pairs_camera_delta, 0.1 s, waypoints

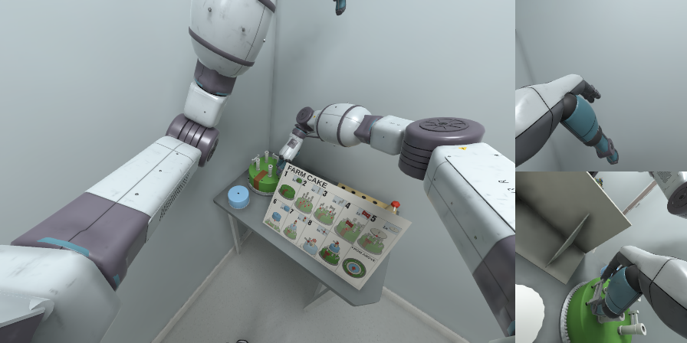R 121 -13 832, -21 65 73, -62 49 -62, 33, tips 22 22 153, 21 94 154, 9 56 78. L 207 -440 393, 60 31 74, -32 94 -13, 119, tips 22 14 152, 30 -130 154, 6 -130 154. Base. Camera 689, 0 -70 -71

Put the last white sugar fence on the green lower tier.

R: position x=+0 y=+4 z=+4 rotation rx=-0.2 ry=+0.0 rz=-0.2 grip=-15 thumb thumb_x=+0 thumb_y=+14 thumb_z=-2 index index_x=+2 index_y=-13 index_z=-2 middle middle_x=+0 middle_y=-1 middle_z=+1 | L: position x=+1 y=+0 z=+0 rotation rx=+0.0 ry=-0.7 rz=-0.1 thumb thumb_x=+0 thumb_y=+0 thumb_z=+0 index index_x=+0 index_y=+0 index_z=+0 middle middle_x=+0 middle_y=+0 middle_z=+0 | base forward=+0 left=+0 turn_left=+0.0
